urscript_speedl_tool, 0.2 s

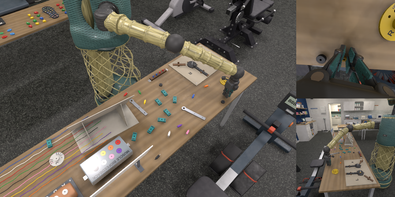R 602 1206 975, 0 100 0, 87 0 49, 13. Base. Camera 1232, 0 79 61, 100 0 0

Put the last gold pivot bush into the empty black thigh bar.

speedl(in_tool([0.028, -0.002, -0.145, 0.00, 0.00, 0.00]), a=5)
rq_move(254)
set_base([0.000, 0.000, 0.00])
